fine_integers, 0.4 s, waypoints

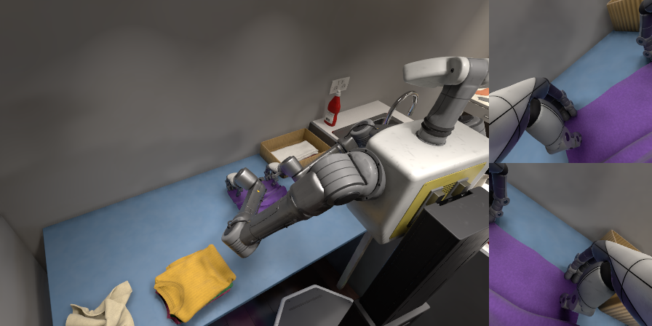R 626 73 23, 4 0 -100, 100 4 4, 26, tips 15 31 133, 25 72 135, 7 75 135, -12 73 131. L 623 269 25, 5 0 -100, -100 -4 -5, 29, tips 15 -28 134, 25 -73 135, 6 -73 135, -11 -72 132. Base. Camera -290 675 1081, 68 -33 -66, -39 -92 5
62557,7323,2330,21530,22429,468,2602,1540,3096,13342,2453,7181,13492,650,7455,13484,-1159,7276,13132,62265,26873,2461,-22398,21564,-511,2885,1488,-2806,13393,2499,-7278,13524,648,-7344,13504,-1137,-7240,13159,0,0,0

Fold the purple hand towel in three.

62643,7312,1673,21530,22422,522,2415,1501,3119,13354,2506,7066,13511,651,7260,13496,-1160,7149,13132,62235,26921,1726,-22391,21543,-527,2274,1531,-3640,13244,2472,-6858,13449,647,-7102,13475,-1137,-6933,13159,-1,-1,2
